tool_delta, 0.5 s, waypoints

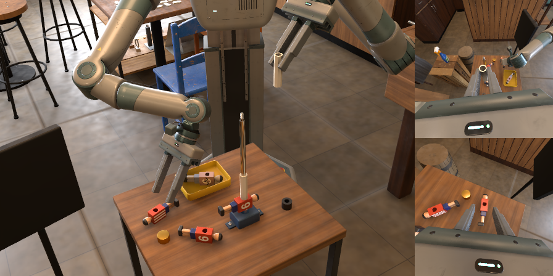R -184 900 971, -42 81 -41, -69 1 72, 52. L 139 525 1007, -57 67 -47, -64 0 77, 20. Base. Camera 978, -4 59 81, 100 6 0

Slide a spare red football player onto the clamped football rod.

R499502565500500499500 L500500500500500500480 B500500500
